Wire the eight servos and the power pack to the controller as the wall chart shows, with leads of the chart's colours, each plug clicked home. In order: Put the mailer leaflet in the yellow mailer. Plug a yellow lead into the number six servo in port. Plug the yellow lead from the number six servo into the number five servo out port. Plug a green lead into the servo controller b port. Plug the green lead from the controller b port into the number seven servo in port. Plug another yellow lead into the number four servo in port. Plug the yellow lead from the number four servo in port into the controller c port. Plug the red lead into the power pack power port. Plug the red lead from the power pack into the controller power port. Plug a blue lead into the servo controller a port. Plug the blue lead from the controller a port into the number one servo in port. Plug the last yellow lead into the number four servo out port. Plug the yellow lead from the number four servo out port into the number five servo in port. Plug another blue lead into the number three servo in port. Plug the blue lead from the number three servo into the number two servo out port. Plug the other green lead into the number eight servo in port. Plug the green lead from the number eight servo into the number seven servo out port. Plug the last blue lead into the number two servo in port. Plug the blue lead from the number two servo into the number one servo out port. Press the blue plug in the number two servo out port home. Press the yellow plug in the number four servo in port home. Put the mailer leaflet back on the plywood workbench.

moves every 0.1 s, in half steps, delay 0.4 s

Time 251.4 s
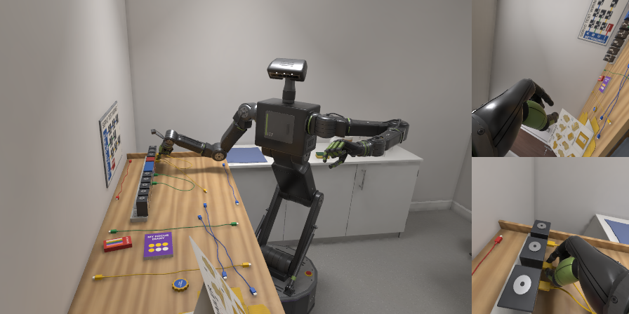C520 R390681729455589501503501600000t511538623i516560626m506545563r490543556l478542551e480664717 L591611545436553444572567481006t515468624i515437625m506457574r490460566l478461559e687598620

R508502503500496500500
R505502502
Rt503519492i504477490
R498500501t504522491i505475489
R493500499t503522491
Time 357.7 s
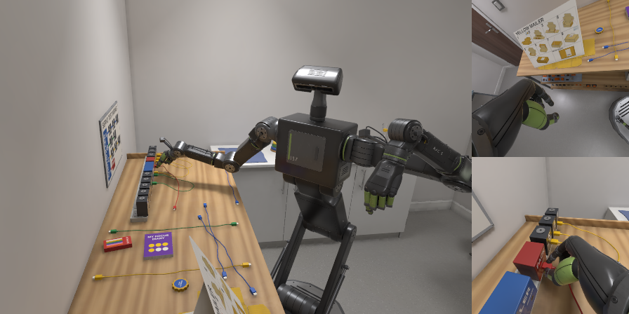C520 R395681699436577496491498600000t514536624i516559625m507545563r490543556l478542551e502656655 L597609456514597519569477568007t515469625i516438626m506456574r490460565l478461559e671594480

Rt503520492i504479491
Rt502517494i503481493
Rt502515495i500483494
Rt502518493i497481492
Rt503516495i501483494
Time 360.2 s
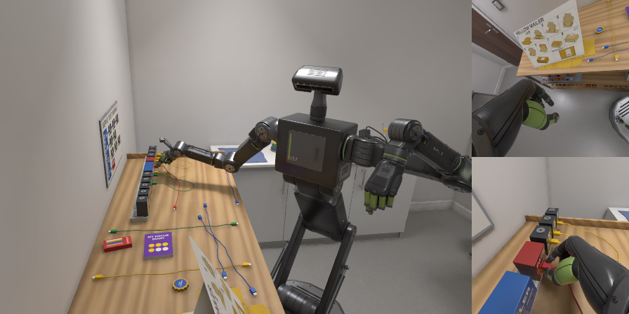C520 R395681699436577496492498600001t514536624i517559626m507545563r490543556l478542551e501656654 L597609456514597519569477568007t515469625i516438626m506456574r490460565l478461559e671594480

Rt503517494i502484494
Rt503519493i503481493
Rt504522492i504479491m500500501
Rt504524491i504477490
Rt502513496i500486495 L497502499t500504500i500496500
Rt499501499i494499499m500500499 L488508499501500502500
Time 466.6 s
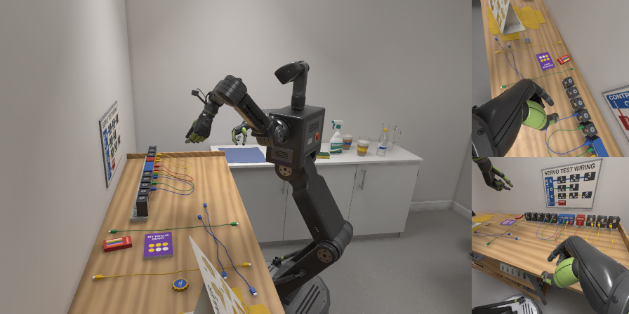C520 R507646706509571430403490477013t515527624i515567626m507544574r490540566l479539560e598613756 L450610604436571528492457590008t514469625i516437626m507457574r490460566l478460559e500547539

B480524537
B491511519
B496508511
B493517520
L497502493 B487531537
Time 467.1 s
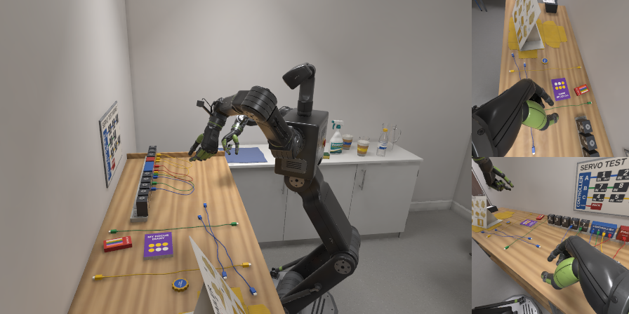C520 R498645659523573435410490457013t515527624i515567626m507544574r490540566l479539560e577613733 L462611548431571516474455585007t514469625i516437626m507457574r490460566l478460559e523547502

B481542550
B478549556
B478548556
B482541548
B487529535
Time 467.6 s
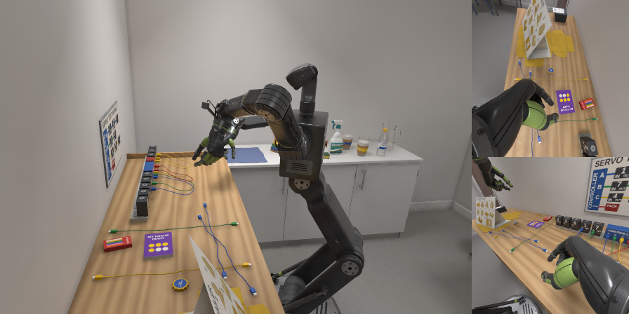C520 R493646644529571436414490450013t515527624i515567626m507544574r490540566l479539560e564613718 L468610531430571508466457584008t514469625i516437626m507457574r490460566l478460559e536549481

B494515518
B498508510
B498515517
B496529532
B493542545
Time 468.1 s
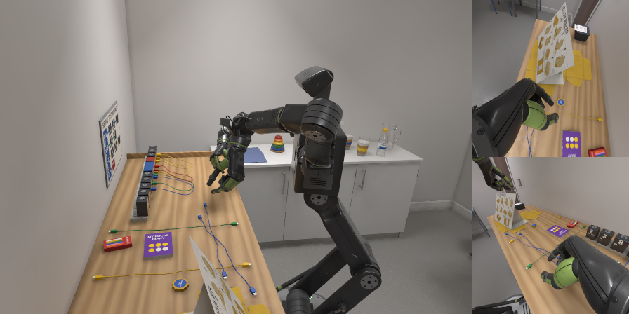C520 R491645602539572443424490435013t515527624i515567626m507544574r490540566l479539560e549613694 L486611485430571497452456576007t514469625i516437626m507457574r490460566l478460559e555547457

B491549552
B491551554
B492546549
B494536539
B496523525
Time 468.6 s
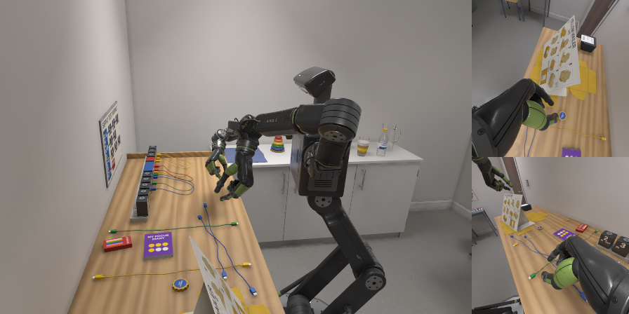C520 R488646585544571446430489429013t515527624i515567626m507544574r490540566l479539560e538613679 L492610469430571490446457572008t514469625i516437626m507457574r490460566l478460559e566548442

B499510512
B501509511
B503520522
B503535537
B504546548
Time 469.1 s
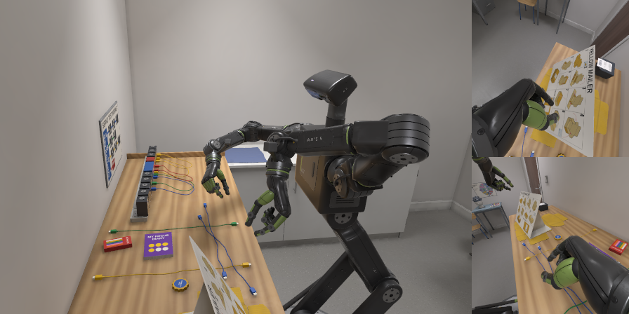C520 R490645544552572455443490419013t515527624i515567626m507544574r490540566l479539560e524613647 L514610430433571480435456562007t514469625i516437626m507457574r490460566l478460559e588547419

B504551553
B504550552
B503543546
B503532535
B502518520
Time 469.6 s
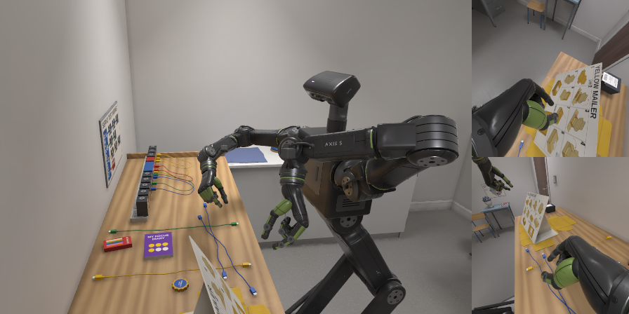C520 R489646522557572459451490414013t515527624i515567626m507544574r490540566l479539560e513613626 L524610411435571473429457555008t514469625i516437626m507457574r490460566l478460559e602548405

hold
hold
hold
hold
hold
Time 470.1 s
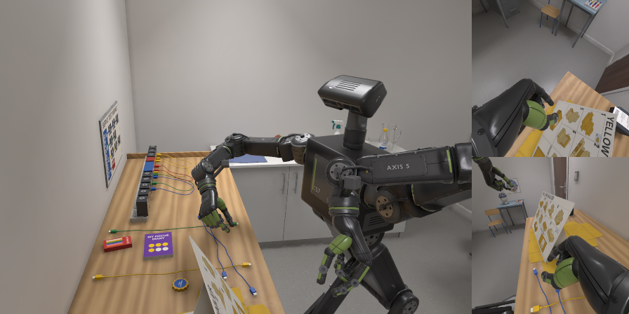C520 R496645485562572469465490407013t515527624i515567626m507544574r490540566l479539560e503613594 L546611381439571464422456544007t514469625i516437626m507457574r490460566l478460559e622547389

hold
hold
hold
hold
R500500500504502498500
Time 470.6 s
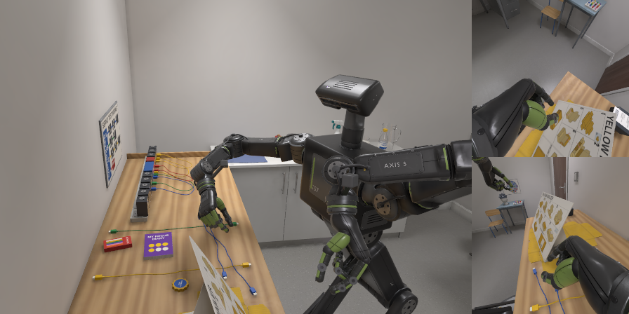C520 R495645487562572468464490407013t515527624i515567626m507544574r490540566l479539560e503613594 L546610382440571464422456544007t514469625i516437626m507457574r490460566l478460559e622548389

R500502496506502495500
R499504487513504490500
R497506484518508487500
R498508481524510485500
R497510479528512480500
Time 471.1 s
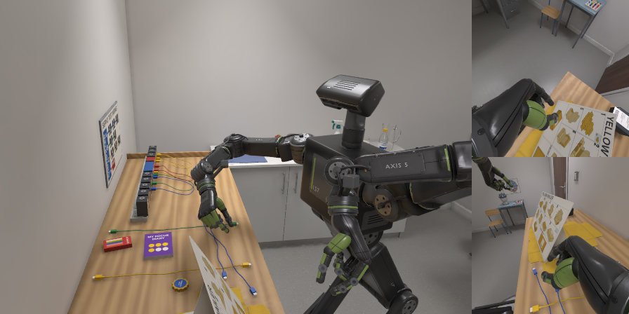C520 R495646486562572469463492407013t515527624i515567626m507544574r490540566l479539560e502613593 L546610382440571464422456544007t514469625i516437626m507457574r490460566l478460559e622548389

R497510479531514481500
R496508482530516484500
R498506486529516487500
R499506487531516486500
R501506488532516488500e482474462
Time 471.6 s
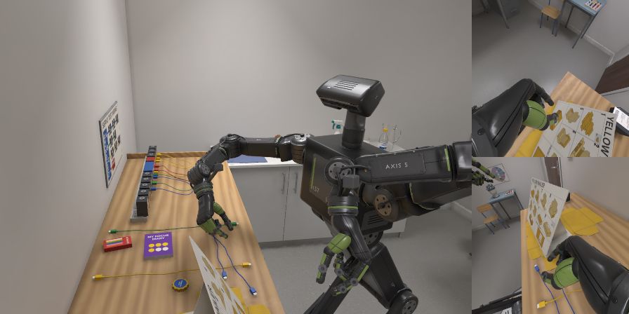C520 R494648481571567478457516411013t515527624i515567626m507544574r490540566l479539560e496610585 L546610381440571464422456544007t514469625i516437626m507457574r490460566l478460559e622548389

R502504490531516490500e485468467
R503504492531516490500
R504504494532518492500
R505502496532518492500
R505502497530518493500
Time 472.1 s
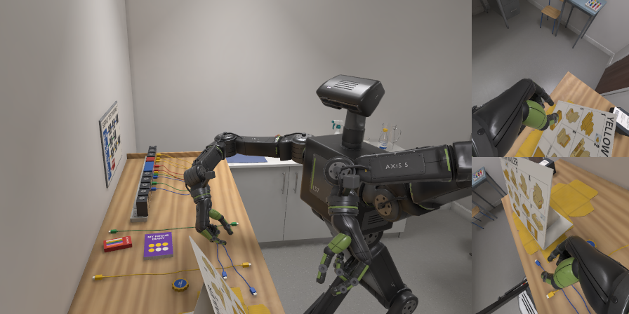C520 R494650477577562485449546427013t515527624i515567626m507544574r490540566l479539560e492604576 L546610381440571464422456544007t514469625i516437626m507457574r490460566l478460559e622547388

R505504502531518495500
R505502502531518496500
R508502503530518497500
R509502505530518497500
R510500507529516495500
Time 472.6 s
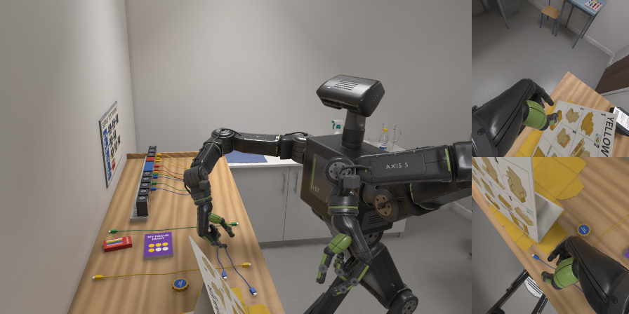C520 R495652476580559489444568453013t515527624i515567626m507544574r490540566l479539560e489598567 L546610381440571464422456544007t514469625i516437626m507457574r490460566l478460559e622548389

R508502507529516495500
R508502507528518498500
R510502508529520500500e499472470
R510502511529520502500e500474471
R510500513531518501500
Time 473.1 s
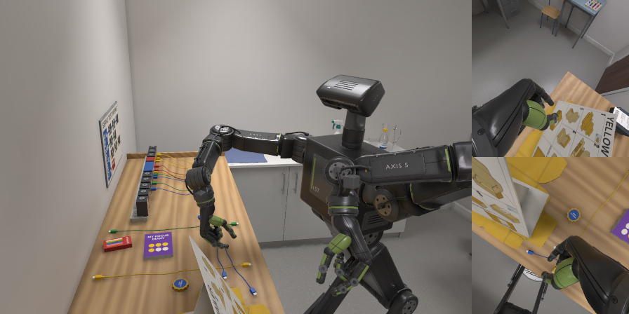C520 R497653477581558492442579483013t515527624i515567626m507544574r490540566l479539560e488593560 L546610381440571464422456544007t514469625i516437626m507457574r490460566l478460559e622547389

R510502513530518499500
R510502513529520500500
R509502515528520503500
R509502515528520503500
R510502517529520502500
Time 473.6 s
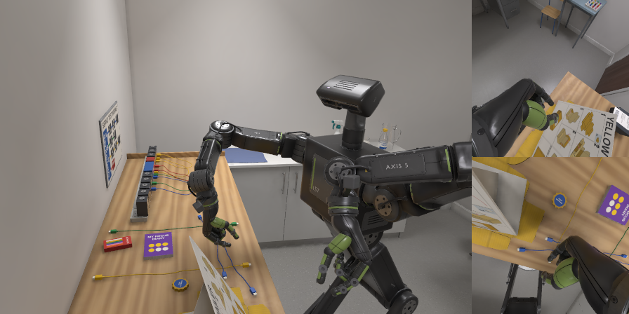C520 R499654479580559493442580516013t515527624i515567626m507544574r490540566l479539560e488588553 L546610381440571464422456544007t514469625i516437626m507457574r490460566l478460559e622548389

R510502517529520502500
R509502515530520504500
R508502518530520504500
R508502518529520504500
R509502520529520504500e503490474
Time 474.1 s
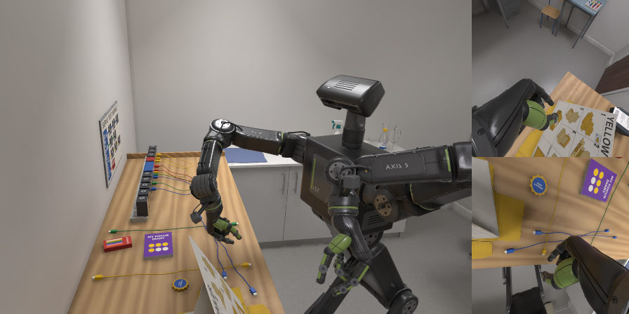C520 R501655483578562494448571547013t515527624i515567626m507544574r490540566l479539560e488585547 L546610381440571464422456544007t514469625i516437626m507457574r490460566l478460559e622548389

R509502520529520504500
R509502520529520504500
R507504521531520505500
R507504521531522505500
R507504521529522506500
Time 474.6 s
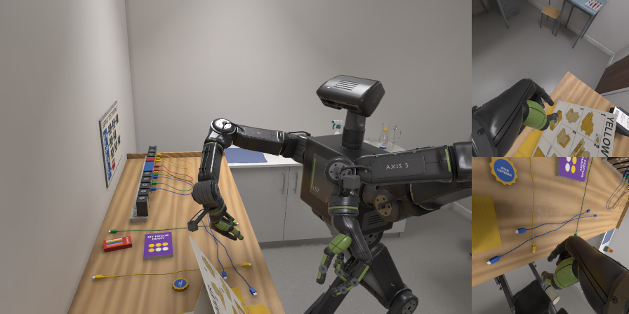C520 R503657486576565496456555571013t515527624i515567626m507544574r490540566l479539560e489584542 L546610381440571464422456544007t514469625i516437626m507457574r490460566l478460559e622547389

R507506519529520506500
R508514518529518506500
R508528516527518505500
R508550512522514501500
R506570508518510501500e502552462
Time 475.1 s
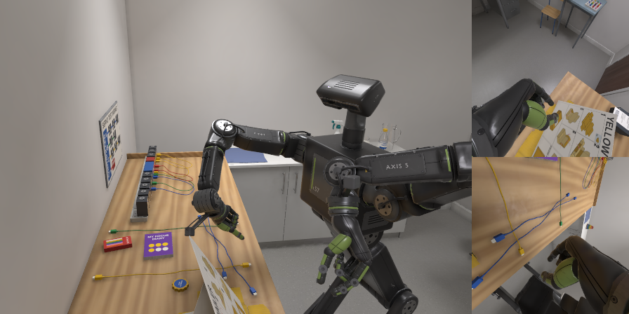C520 R505658492572570501472527592013t515527624i515567626m507544574r490540566l479539560e490584535 L546610381440571464422456544007t514469625i516437626m507457574r490460566l478460559e622547389

R507580506513504499500e505558463
R506576504508502498500
R505558502506500499500
R503534503
R503514503500500500500e501518502
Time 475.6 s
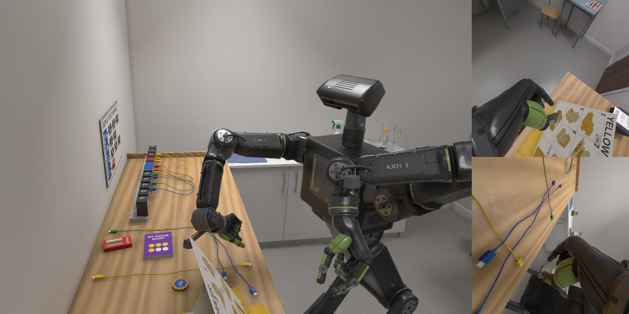C520 R507669495571571506484507598013t515527624i515567626m507544574r490540566l479539560e490591529 L546610381440571464422456544007t514469625i516437626m507457574r490460566l478460559e622547389

hold
R501500502
hold
R501498502
hold
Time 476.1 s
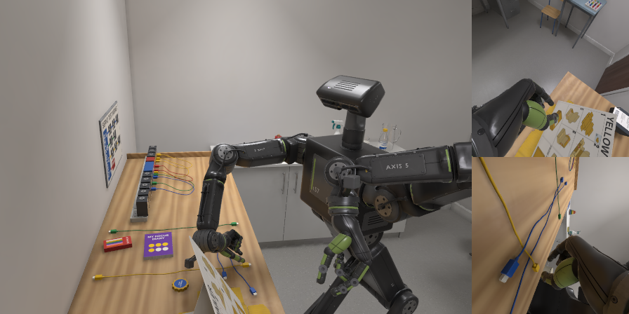C520 R508683495572569509485503599013t515527624i515567626m507544574r490540566l479539560e491603525 L546610381440571464422456544007t514469625i516437626m507457574r490460566l478460559e622547389

hold
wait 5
R502502504
R505506502
R509510500
R511514499500502500500
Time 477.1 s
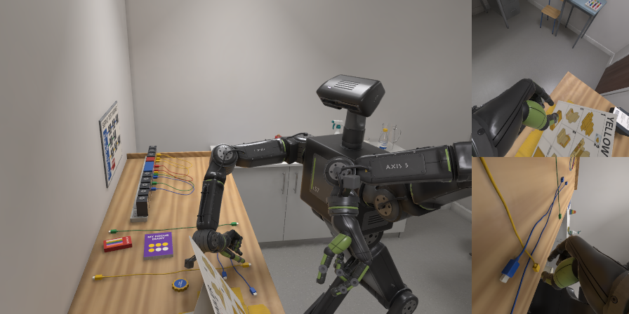C520 R508683495571569509485503599013t515527624i515567626m507544574r490540566l479539560e491603525 L546610381440571464422456544007t514469625i516437626m507457574r490460566l478460559e622547389

R511520499
R509522500
R505518502
R501514502
R501510502
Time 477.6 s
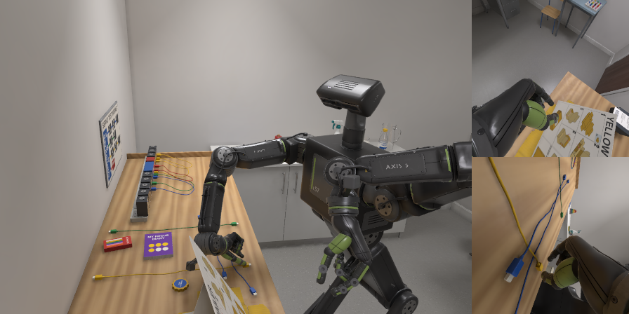C520 R509686494572569508486503599013t515527624i515567626m507544574r490540566l479539560e491604524 L546610381440571464422456544007t514469625i516437626m507457574r490460566l478460559e622547389

R501506502
hold
hold
R502500504t500506500i501493500
hold
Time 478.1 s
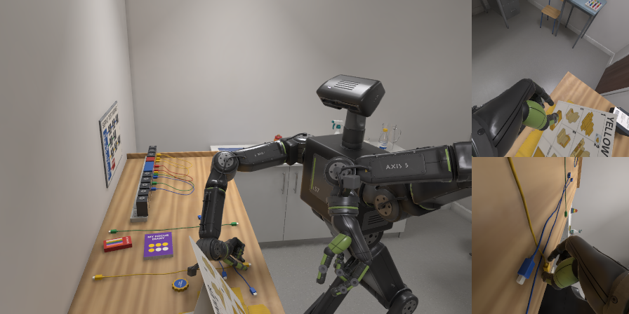C520 R510690494572569508486503599013t515527624i515567626m507544574r490540566l479539560e492608523 L546610381440571464422456544007t514469625i516437626m507457574r490460566l478460559e622547389

Rt500506500i501492500
Rt500505500i501491499
Rt500505500i501491499
Rt500505500i501491499
Rt500505498i501490497
Rt501515494i503481493m500500498r500500498l501501498
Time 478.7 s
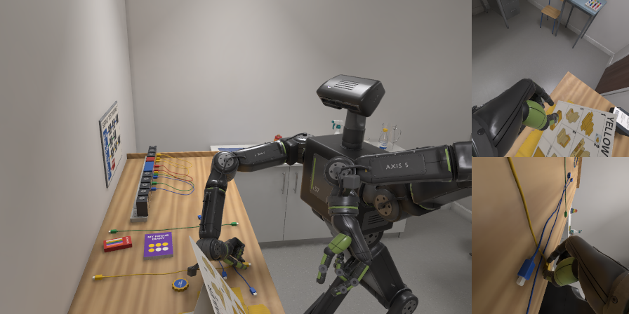C520 R510690495572569509486502599005t515533625i515563627m507544574r490540566l479539560e492608523 L546610381440571464422456544007t514469625i516437626m507457574r490460566l478460559e622547389

Rt503524490i505473488m500500497r500500497
Rt503526489i505473487m500500497l501500497
Ri505472487m500500497r500500497l500500497
Ri505472487m500500497r500500497
Rm500500497r500500497l500500498
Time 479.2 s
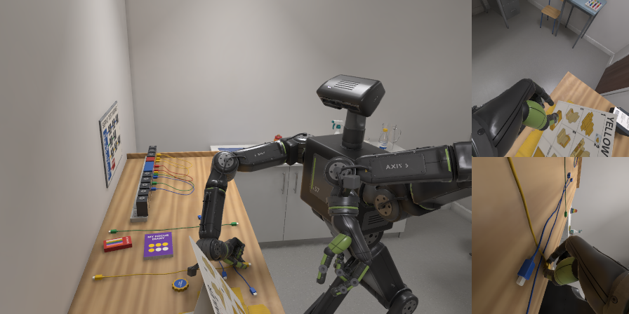C520 R510690495572569509486502599001t515535624i516559626m507544572r490540564l479540558e492608523 L546610381440571464422456544007t514469625i516437626m507457574r490460566l478460559e622547389

Rm500500497r500500497l501501498
hold
R502500499m500500497r500501497l500501498
R500490500
R498476501498500501500t504525490m500500497l500500498
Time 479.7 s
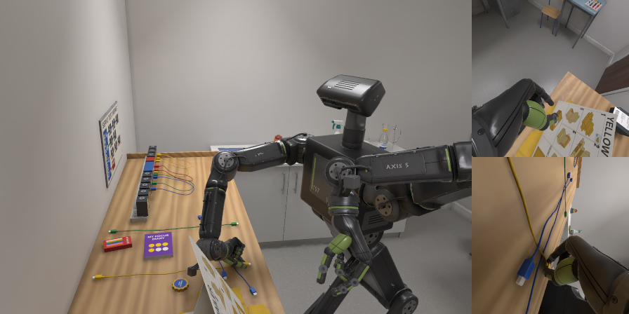C520 R510690495572569509486502599000t515536624i516559626m507544568r490540560l479540555e492608523 L546610381440571464422456544007t514469625i516437626m507457574r490460566l478460559e622547389

R496452502498498501500t503522491i504475489m500501498r499501499l500501498
R492430502496496502500t502514495i502483493m500501498r499501499
R488410503495492504500t502512496i502486495e494430516
R485402505494488505500r500501499e497422521
R478406506492484506500r500502499e500428520
R470416507492480506500e504436518
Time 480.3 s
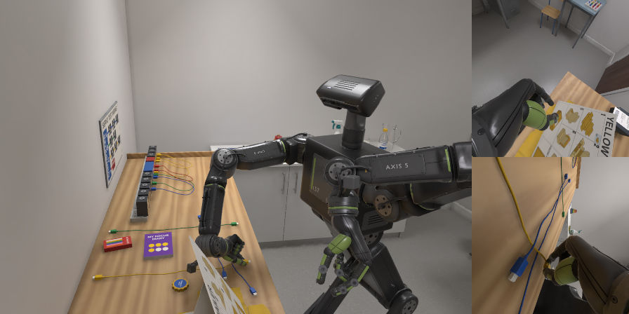C520 R509683494571570509485503599001t515536624i516558626m507544563r490541557l479541551e491602526 L546610381440571464422456544007t514469625i516437626m507457574r490460566l478460559e622547389

R463432506493474508500
R457444502493470510500
R453454502494468511500
R449462504494468511500
R449464504494468511500
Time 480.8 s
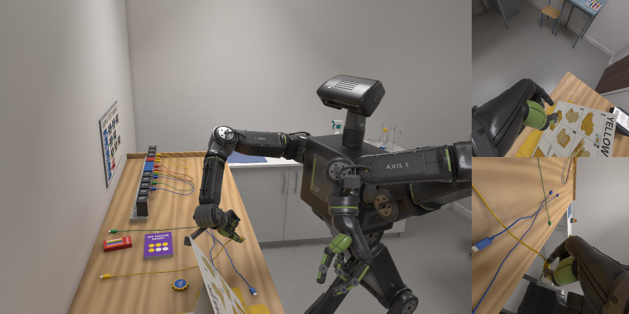C520 R503660495565575513471509595002t515535624i516558626m507545563r490543556l478542551e491583530 L546610381440571464422456544007t514469625i516437626m507457574r490460566l478460559e622548389

R447462505493468510500t502513496
R448460502493466510500t503514496i502485495
R447456500494466511500t502513496i501486495e511466504
R446450498499468512500t502514496i502485495e513464500
R443442496501468513500e515466495
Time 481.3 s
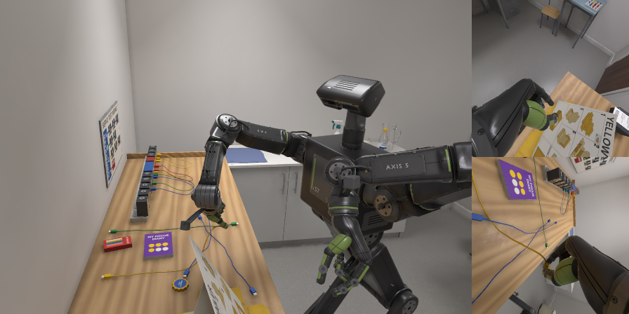C520 R490650496553581526446509583002t515535624i516558626m507545563r490543556l478542551e493576531 L546610381440571464422456544007t514469625i516437626m507457574r490460566l478460559e622548389

R441436492504468514500e516468492
R443432491506468513500t501513496i502486495e518468492
R442430489507468515500t502516495i503483494
R440430490505468515500t501514495i502485494
R440428490503468516500t502517494i503482493
